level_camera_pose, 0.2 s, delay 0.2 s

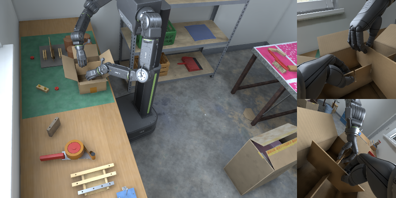R -322 1184 1283, -1 100 3, 39 4 -92, 0, tips 12 33 104, 18 44 104, 4 44 104, -10 58 102, -23 59 92. L -271 1230 1221, -16 87 47, 94 0 33, 7, tips 17 -29 105, 18 -49 105, 3 -49 105, -11 -50 102, -23 -57 92. Base. Camera 1336, 9 76 64, 99 -12 0
R419796571499600503539504408000t500500500i500500500m500500500r500500500l500500500 L432808555484587547594500533007t500500500i500500500m500500500r500500500l500500500 B500500500

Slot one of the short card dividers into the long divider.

R419805571499600503539504408000t502510497i500495498m500496498 L432808555484587547594500533008
